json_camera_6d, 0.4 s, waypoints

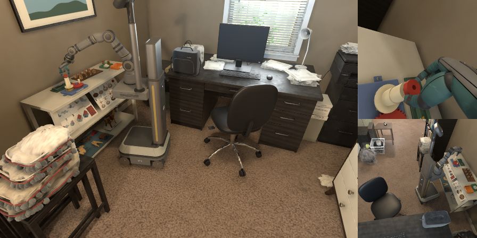R -939 -365 1781, 1 83 56, -96 17 -23, 16, tips 12 19 104, 12 59 105, 6 37 55. Base. Camera 1644, 0 -83 -56
{"arm": {"position": [-0.939, -0.365, 1.781], "rotation": [0.281, 0.537, -0.796, -0.960, 0.166, -0.227], "gripper": 0.016, "thumb": [0.012, 0.019, 0.104], "index": [0.012, 0.059, 0.105], "middle": [0.006, 0.037, 0.055]}, "base": [0.000, 0.000, 0.000]}

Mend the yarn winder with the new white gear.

{"arm": {"position": [-0.939, -0.366, 1.780], "rotation": [0.805, 0.327, -0.495, -0.593, 0.453, -0.665], "gripper": 0.001, "thumb": [0.014, 0.027, 0.103], "index": [0.014, 0.050, 0.103], "middle": [0.006, 0.037, 0.054]}, "base": [0.000, 0.000, 0.000]}
